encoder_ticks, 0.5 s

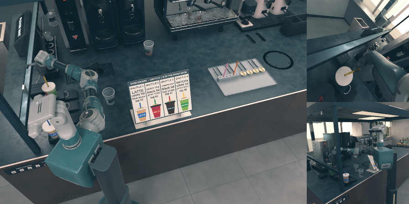R joints 75 58 -58 63 57 -69 33, 672 -494 280, 3 4 -100, 87 -49 0, 0, tips 15 39 125, 24 51 125, 6 53 125, -10 41 63, -22 40 57. Torso joints 853. Base. Camera -466 383 1438, 23 -60 -77, -94 -35 0
2899,2706,1384,2763,2694,1260,2420,0,15,39,125,24,51,125,6,53,125,-10,41,63,-22,40,57,853,0,0,2048

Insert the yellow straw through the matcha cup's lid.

2827,2707,1360,2753,2692,1353,2448,0,15,42,124,23,50,125,6,52,124,-10,41,63,-21,40,57,854,0,0,2048
